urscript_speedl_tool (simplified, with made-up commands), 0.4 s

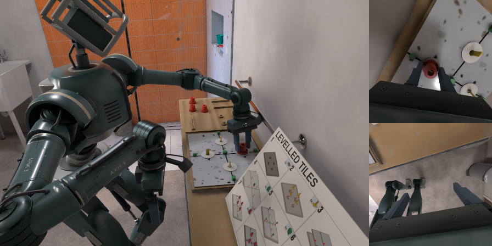R -98 506 520, -1 100 0, 1 0 -100, 110. L 207 583 888, 6 99 -13, -92 0 -39, 40. Base. Camera 635, -2 46 89, 100 5 0

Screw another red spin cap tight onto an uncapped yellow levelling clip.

right: speedl(in_tool([0.000, 0.000, 0.000, 0.00, 0.00, 0.00]), a=5)
right: rq_move(0)
left: speedl(in_tool([0.002, 0.000, -0.007, 0.04, 0.00, -0.28]), a=5)
left: rq_move(162)
set_base([0.000, 0.000, 0.000])
